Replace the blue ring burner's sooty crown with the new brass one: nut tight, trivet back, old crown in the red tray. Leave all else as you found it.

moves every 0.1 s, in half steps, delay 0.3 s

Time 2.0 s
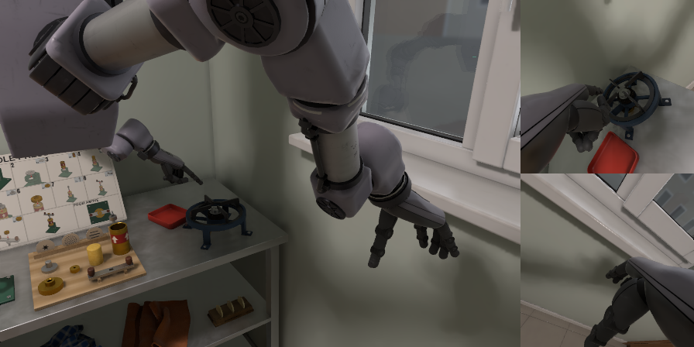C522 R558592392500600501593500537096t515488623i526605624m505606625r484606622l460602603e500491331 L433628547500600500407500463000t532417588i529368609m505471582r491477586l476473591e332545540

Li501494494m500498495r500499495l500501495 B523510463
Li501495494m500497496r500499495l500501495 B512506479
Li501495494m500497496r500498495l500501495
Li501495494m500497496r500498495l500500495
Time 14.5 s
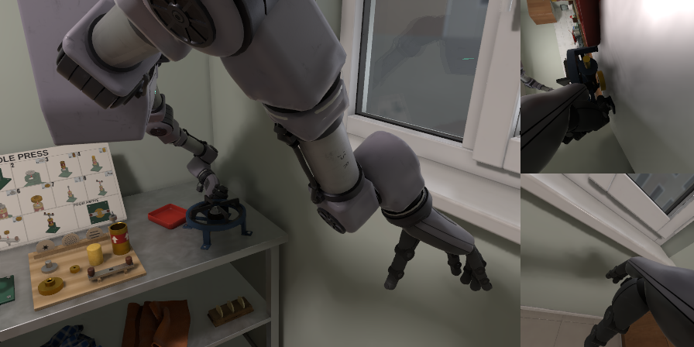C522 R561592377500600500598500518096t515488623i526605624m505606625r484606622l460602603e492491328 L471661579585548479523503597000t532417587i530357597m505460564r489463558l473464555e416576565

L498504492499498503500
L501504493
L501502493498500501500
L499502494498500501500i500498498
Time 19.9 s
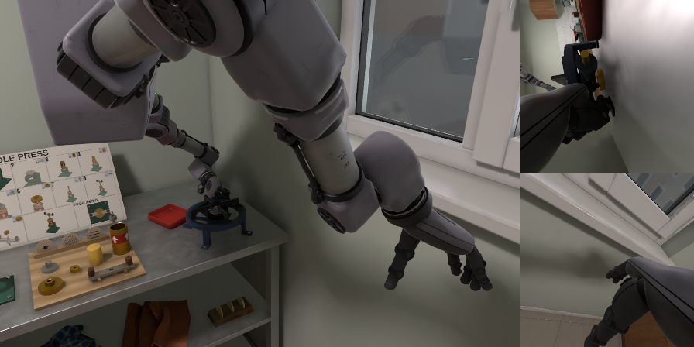C522 R561592377500600500598500518096t515488623i526605624m505606625r484606622l460602603e492491328 L473663576584550479521505598000t532417587i530357596m505460564r489463558l473464555e413576565

Lt501499502i500498498
L502502499504500500500i501495494
L502502499507500501500
L500502500509500500500i501495493
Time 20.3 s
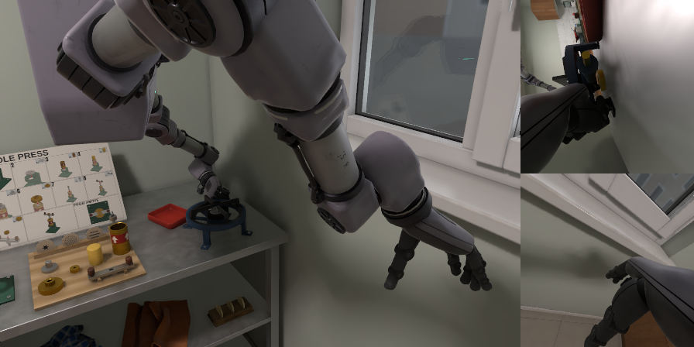C522 R561592377500600500598500518096t515488623i526605624m505606625r484606622l460602603e492491328 L472662576584551479521505598000t531418586i530360601m505460564r489463558l473464555e413576565

L498502501509500500500t500500499i501495493
Lt499501497i501495493
L497504499504500500500t499502498i501496493
Lt499500500i501496493
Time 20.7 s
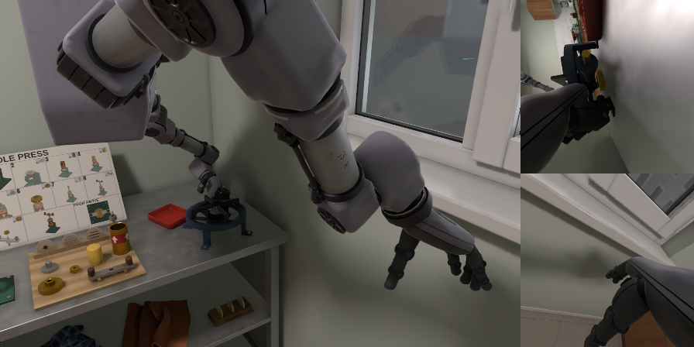C522 R561592377500600500598500518096t515488623i526605624m505606625r484606622l460602603e492491328 L473662576583552481521502598000t532417587i530355596m505460564r489463558l473464555e411576565

Lt500499502i501496493
Lt501499502
hold
L496504497502500499500t501500499i501496493
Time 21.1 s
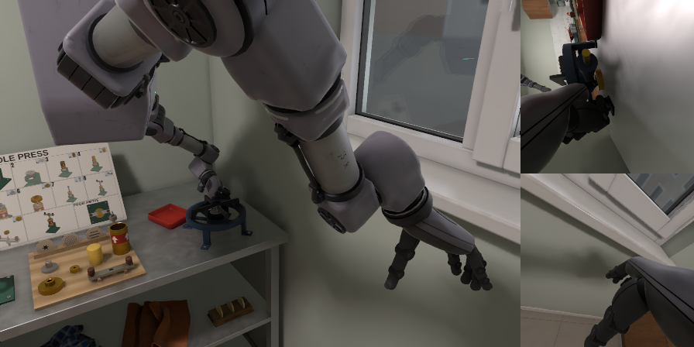C522 R561592377500600500598500518096t515488623i526605624m505606625r484606622l460602603e492491328 L473663577583553482521500598000t531418585i531352591m505460564r489463558l473464555e409575565

L496504495499498498500t500501498
L494506496t500502498
L495506494497496499500t500500501
L496506493t500499503
L498506492
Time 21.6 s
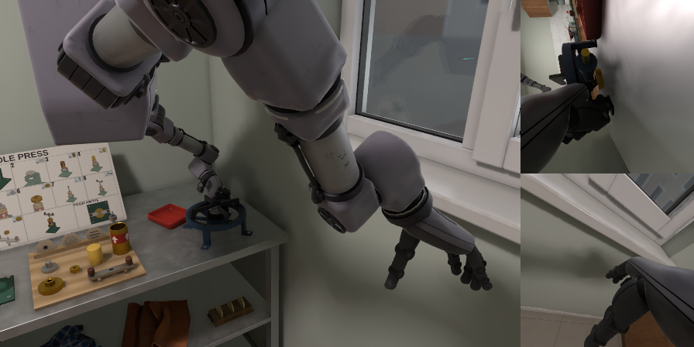C522 R561592377500600500598500518096t515488623i526605624m505606625r484606622l460602603e492491328 L473663577584552483520501598000t532417585i531352590m505460564r489463558l473464555e409575565

L498506492499500498500
L500506491t499500500
Lt499502499
L500504491502500499500t499505502
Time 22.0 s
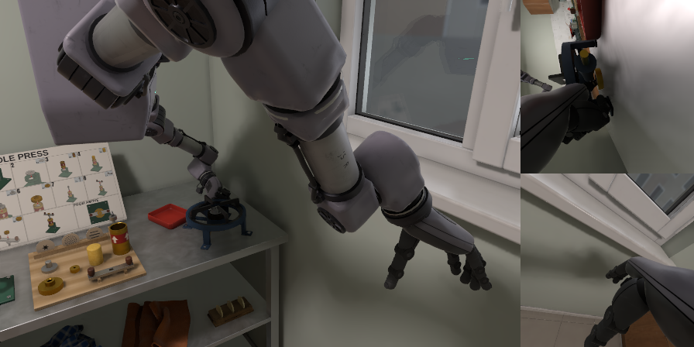C522 R561592377500600500598500518096t515488623i526605624m505606625r484606622l460602603e492491328 L473663577584552483518502598000t532416586i531351590m505460564r489463558l473464555e410576565

Lt500507504i500497495
Lt500507503
Lt501505501
Lt501501497
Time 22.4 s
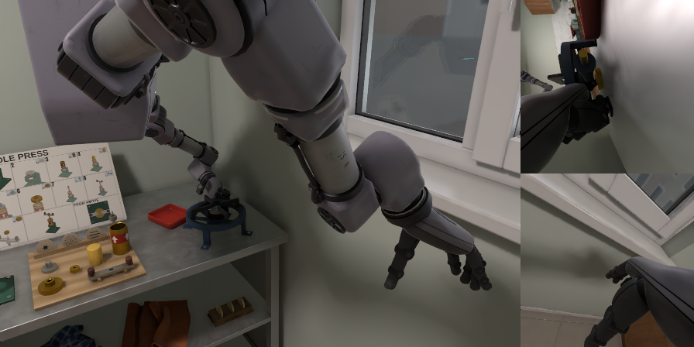C522 R561592377500600500598500518096t515488623i526605624m505606625r484606622l460602603e492491328 L473663576584552483518503598000t531418584i531352590m505460564r489463558l473464555e411576564

L498504496t500494498i500503505
L496504497t500493500
L496504500t500495502i499504506
L498504501504500498500t500498502i500502503
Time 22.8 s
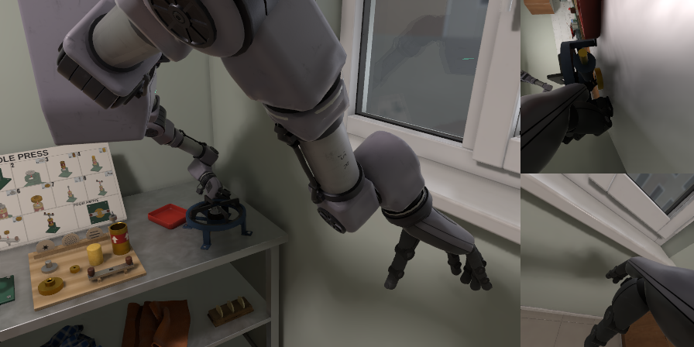C522 R561592377500600500598500518096t515488623i526605624m505606625r484606622l460602603e492491328 L473664576584552483518503598003t532423585i531351590m505460564r489463558l473464555e410576564

Li500501501
Lt500500501i500500499
L500500500500500500500t500500499i500499498
Lt500501498i500496495
Lt500500499i501495493
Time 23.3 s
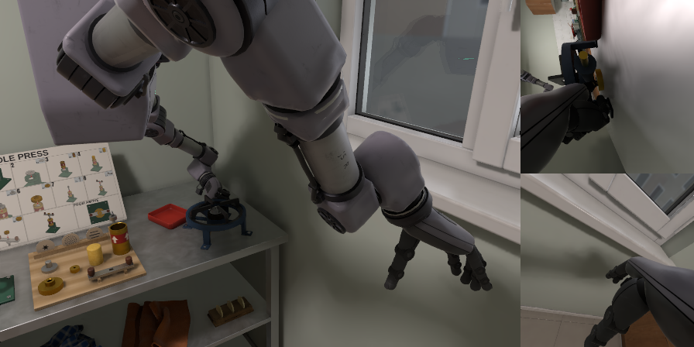C522 R561592377500600500598500518096t515488623i526605624m505606625r484606622l460602603e492491328 L473664576584552483518504598000t532417586i531353592m505460564r489463558l473464555e411576564

Lt500500502
Li501496493
Lt500500501i500499498
Lt500502499i500502502
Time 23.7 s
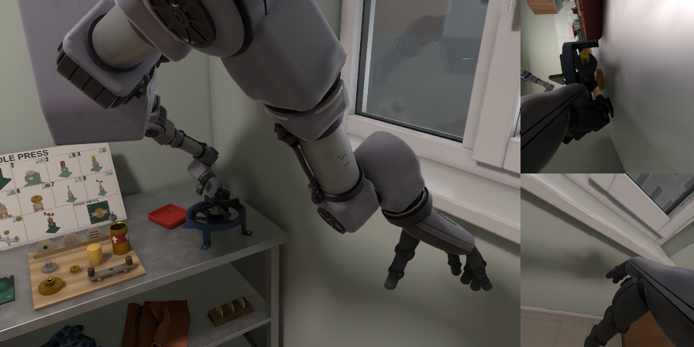C522 R561592377500600500598500518096t515488623i526605624m505606625r484606622l460602603e492491328 L473663576583552482518504598000t532417585i531352592m505460564r489463558l473464555e411576564

Lt500504501i499506506
Lt500504501i499509510
Lt500500501i499510511
Lt500498501i499506507
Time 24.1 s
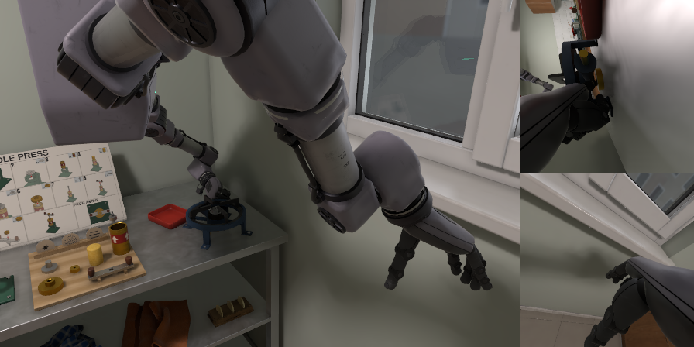C522 R561592377500600500598500518096t515488623i526605624m505606625r484606622l460602603e492491328 L473663576584552483518504598000t532417585i531353592m505460564r489463558l473464555e411576564

L501504502506500499500t500497501i499505506
Lt500498501i500503503
L499504503506500499500t500499501i500501502
L500504504505500497500i500499500
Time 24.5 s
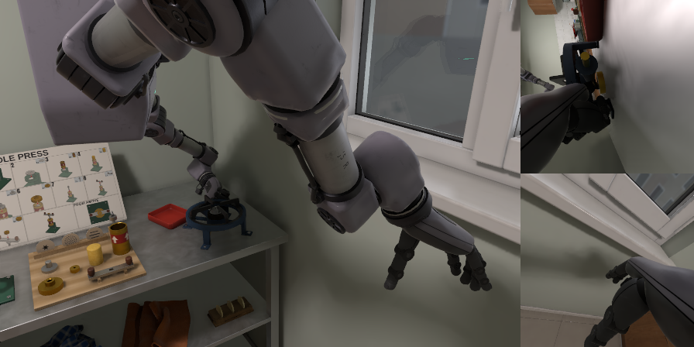C522 R561592377500600500598500518096t515488623i526605624m505606625r484606622l460602603e492491328 L472663576583552482518505598000t532419586i530361601m505460564r489463558l473464555e411576564

L499504507i500497497
L499504507507500496500t500501498i500497496
L496502506t500504500i501495493
L495502509507502496500i501495493
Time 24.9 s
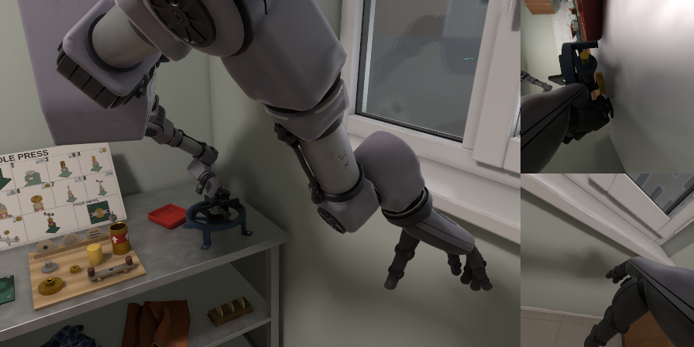C522 R561592377500600500598500518096t515488623i526605624m505606625r484606622l460602603e492491328 L473663576583553483518503598000t532417587i530358599m505460564r489463558l473464555e410576565

L495502509506502495500t500500501i501495493
L497500508506502495500i501496493
L496498506505504496500t500497501
L496498506i500499498
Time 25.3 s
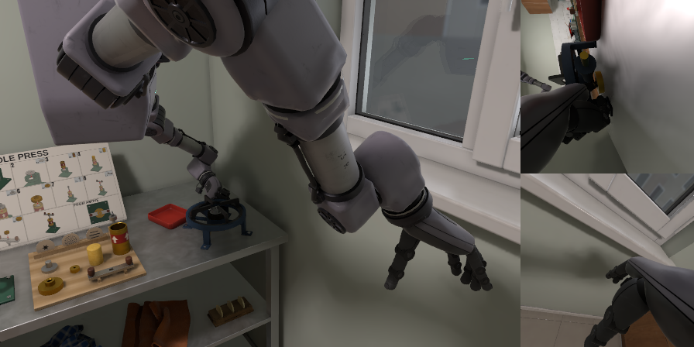C522 R561592377500600500598500518096t515488623i526605624m505606625r484606622l460602603e492491328 L472663578584552484518501598000t532419586i531353592m505460564r489463558l473464555e410575565

L498500505503502496500i500499499
Li500500499
Li500501502
Li499506508
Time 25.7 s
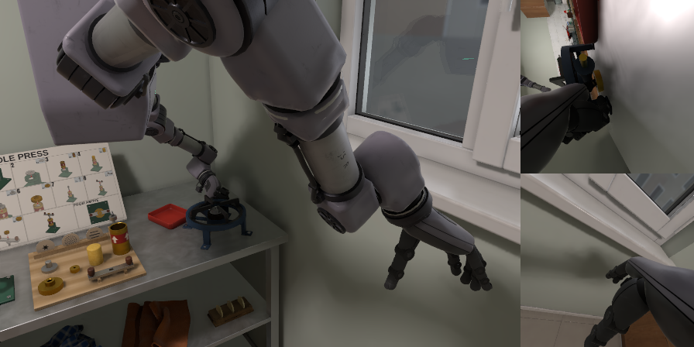C522 R561592377500600500598500518096t515488623i526605624m505606625r484606622l460602603e492491328 L472663579585551484520499598000t532417587i531351589m505460564r489463558l473464555e411575565

Li498512514
L498500501i498512514
L500500504505502497500i498513513
L498500510507502496500i499510510
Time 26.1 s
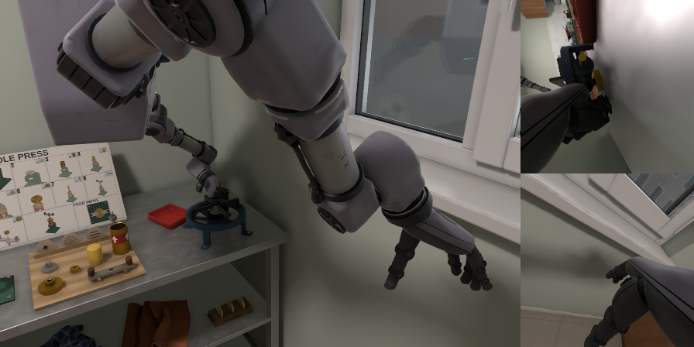C522 R561592377500600500598500518096t515488623i526605624m505606625r484606622l460602603e492491328 L472663579585550484520498598000t532417588i531351589m505460564r489463558l473464555e411575565

L496498515509502496500i499507508
L494494519513502496500i500503504
L491494522515502495500i500498499
L488494526515502495500i501494493
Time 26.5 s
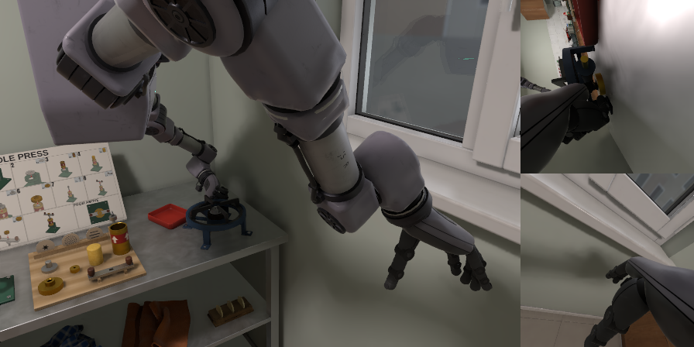C522 R561592377500600500598500518096t515488623i526605624m505606625r484606622l460602603e492491328 L471662580585550483521498598000t532417588i530361601m505460564r489463558l473464555e411575566

L488494526514500493500i501492490
L486492527515500495500
L485490529515498495500i501495493
L484490530515496495500i501495493
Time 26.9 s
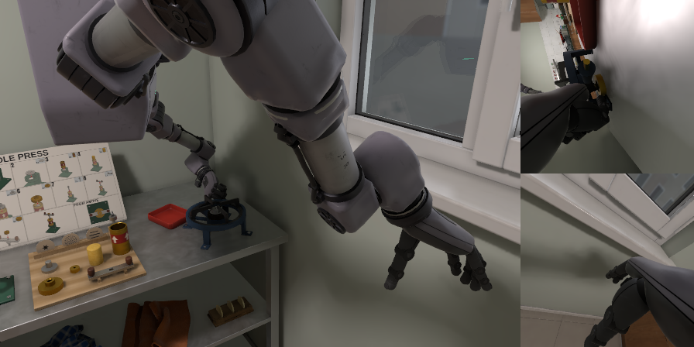C522 R561592377500600500598500518096t515488623i526605624m505606625r484606622l460602603e492491328 L470660584586549486521491597000t532417588i530358599m505460564r489463558l473464555e409572568

L483490533513494496500i501496493
L484492535512494497500i501496493
L483492537513490498500
L483492537511488499500
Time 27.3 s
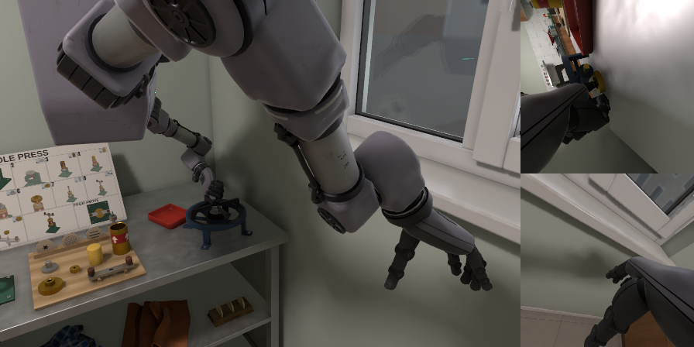C522 R561592377500600500598500518096t515488623i526605624m505606625r484606622l460602603e492491328 L467658590588548492519481596000t532417588i531352592m505460564r489463558l473464555e405568570

L481494538509484500500i500498497
L485494538508482498500i500499499
L484496537507482501500i500501502
L486496536506482504500i499506508
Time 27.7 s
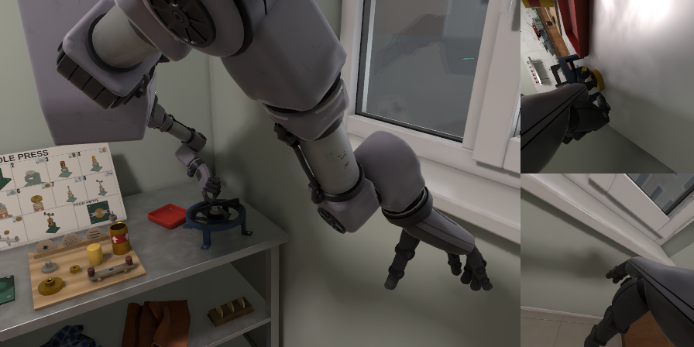C522 R561592377500600500598500518096t515488623i526605624m505606625r484606622l460602603e492491328 L463657598588547502512473596000t532417588i531350588m505460564r489463558l473464555e402564572

L487496537506480504500i499509513
L492498537505480502500i498512514
L493498532504480503500i498513513
L496498529504482503500i499504505
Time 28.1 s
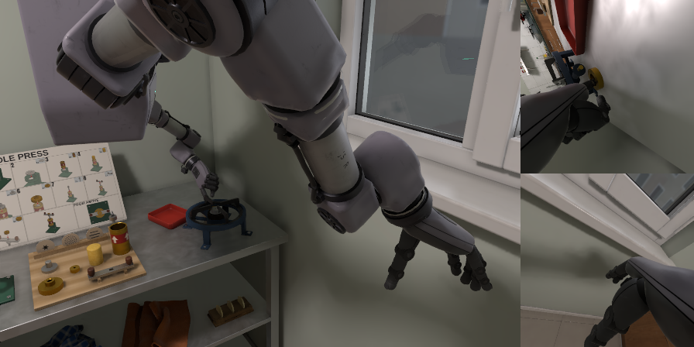C522 R561592377500600500598500518096t515488623i526605624m505606625r484606622l460602603e492491328 L460656606587547516500469595000t532417588i531351589m505460564r489463558l473464555e399561574

L498500519503488501500i501494494
L498500510501494502500i501494494
L499500503500498500500i501495494
L499500503i501495494
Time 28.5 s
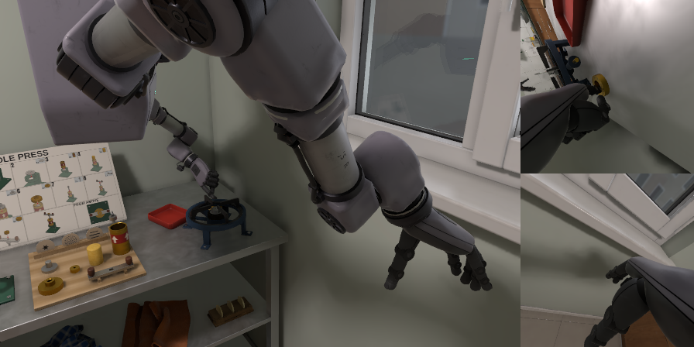C522 R561592377500600500598500518096t515488623i526605624m505606625r484606622l460602603e492491328 L459655614583549529488466593000t532417588i529366607m505460564r489463558l473464555e398559575

hold
Li501495494
R500498500 Li500499498
R500490500e500490500 L500490500e498490501
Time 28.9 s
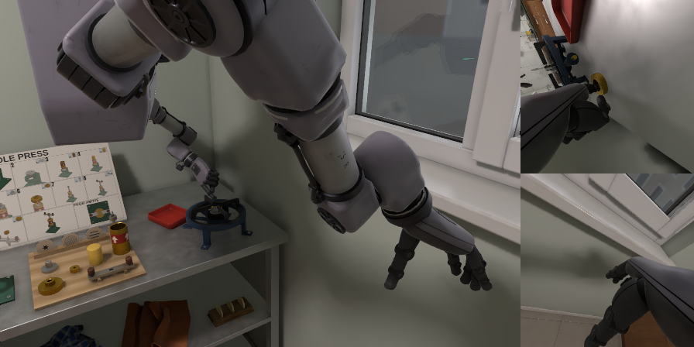C522 R561592377500600500598500518096t515488623i526605624m505606625r484606622l460602603e492491328 L458655616582549531485465593000t532417588i530359600m505460564r489463558l473464555e398559575

R500478500e500476500 L500476500i500502502e498474501
R500462500e500462500 L500460500e496458502
R500450500e494456496 L500450500e495448503
R500446500e493456495 L500448500e494444505
